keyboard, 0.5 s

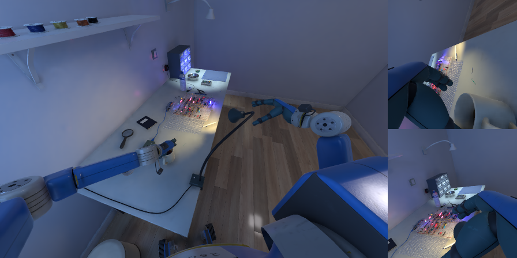R 255 334 428, -79 54 28, 25 -12 96, 96, tips 15 -12 123, 21 106 124, 4 106 125. L -152 616 439, -18 90 40, -68 17 -71, 96, tips 15 10 123, 21 -103 125, 4 -104 125. Base. Camera 741, 0 71 71, 100 0 0

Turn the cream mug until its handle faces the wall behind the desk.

L> d7 w6 q21
